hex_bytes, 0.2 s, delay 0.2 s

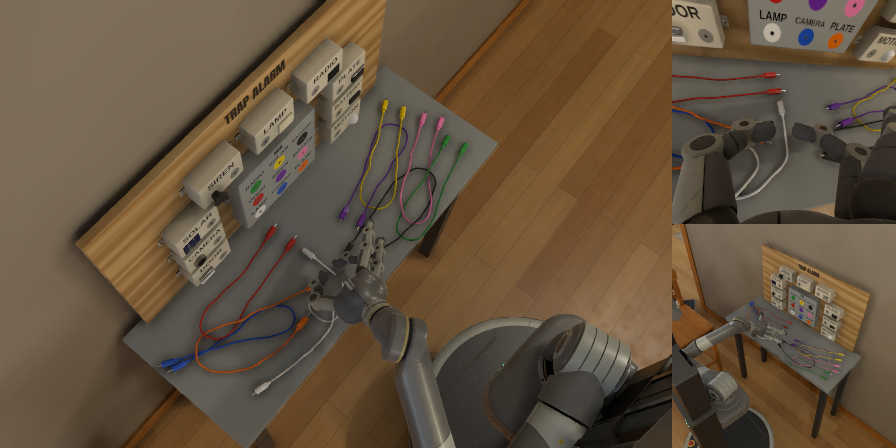R 22 1421 486, -49 54 68, 75 -13 65, 19, tips 0 -22 158, 30 124 157, 0 20 160, -30 125 157. Base. Camera 1490, 2 92 38, 100 -3 0

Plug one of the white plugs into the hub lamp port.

7DD8458D090184076BDFC800800800800800800800800800800800800800800800
